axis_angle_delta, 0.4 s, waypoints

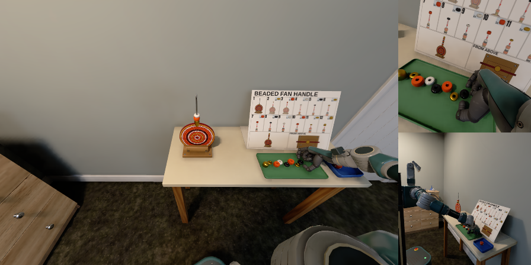R 271 -645 3, 17 38 -91, 90 -44 -1, 21, tips 16 21 107, 17 72 107, 7 43 74, -10 40 66, -21 39 60. Base. Head -25 42. Camera 126 -42 554, 67 -31 -67, -42 -91 0

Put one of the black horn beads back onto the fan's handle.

position: 0.0 0.0 0.0; rotation: 0.04 -0.08 -1.00 0.7; gripper: 1.4; thumb: 0.1 0.5 0.0; index: 0.1 -0.5 0.0; middle: 0.0 0.1 -0.1; ring: 0.0 0.0 -0.1; little: 0.0 0.0 -0.1
head: 0.1 0.0
